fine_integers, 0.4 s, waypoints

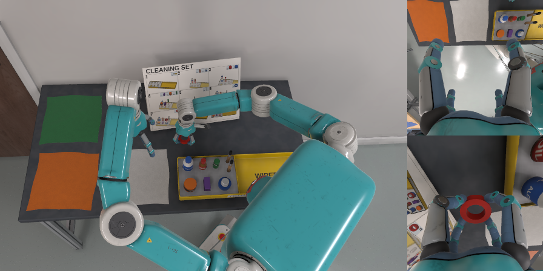R 535 -105 879, 0 0 -100, 16 99 0, 47, tips 0 -29 123, 30 0 123, 0 32 123, -30 0 123. L 491 174 1302, 0 0 -100, 0 -100 0, 126, tips 0 73 123, 73 0 123, 0 -73 123, -73 0 123. Base. Camera 87 436 2167, 27 -41 -87, -75 -66 8
53507,-10528,87912,-2519,-31293,22,4695,0,-2878,12284,3026,0,12281,0,3157,12271,-3013,0,12262,49101,17432,130159,31410,2,-27,12610,0,7273,12311,7280,0,12308,0,-7278,12309,-7280,0,12308,0,0,0

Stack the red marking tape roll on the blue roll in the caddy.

51372,-10284,94412,-2513,-31267,21,3218,0,-1205,11635,641,0,11321,0,767,11330,-748,0,11397,49078,17423,130164,31412,3,-10,12610,0,7273,12311,7281,0,12308,0,-7278,12309,-7280,0,12308,0,-2,0
